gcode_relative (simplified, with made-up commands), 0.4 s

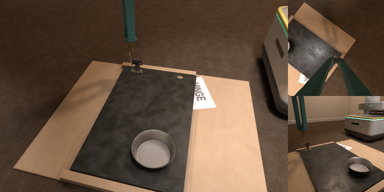R 977 80 225, 0 0 -100, 50 -87 0, 22. Camera 691 913 681, 19 -70 -69, -97 -24 -2

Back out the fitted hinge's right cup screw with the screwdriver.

G91 G1 X-0.3 Y0.8 Z0.1 A0.0 B-0.1 C35.7 S13.1
